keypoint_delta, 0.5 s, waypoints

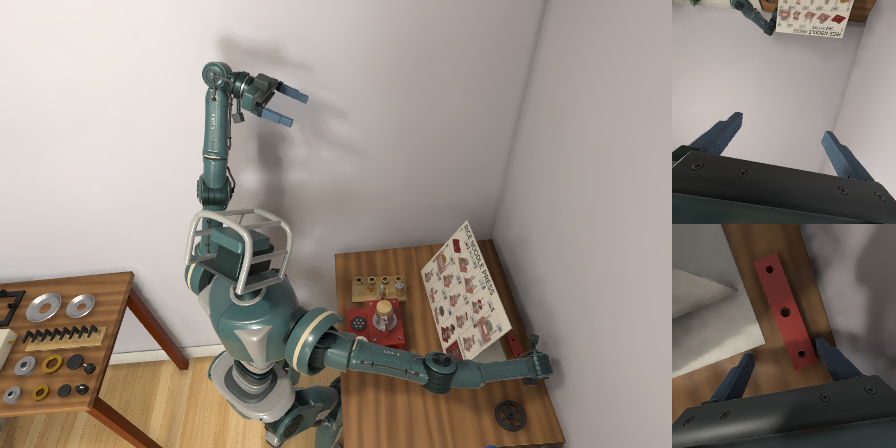R 437 1414 614, 2 94 34, 100 0 -5, 86. L -163 616 959, 88 39 -27, 25 10 96, 110. Base. Camera 2212, -8 73 67, 99 10 0

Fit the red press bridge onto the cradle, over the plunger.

R500500500539500498459500502 L500500500 B500500500
